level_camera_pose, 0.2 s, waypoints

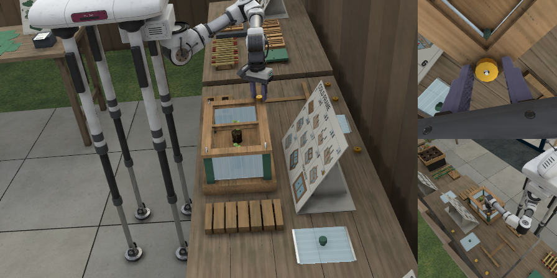R 99 868 1534, 1 100 -1, -81 1 59, 37. Base. Camera 1058, -6 56 82, 99 11 0
R525717633501600499419501559037 B500500500

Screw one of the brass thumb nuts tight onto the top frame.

R525717633501600499401501511037
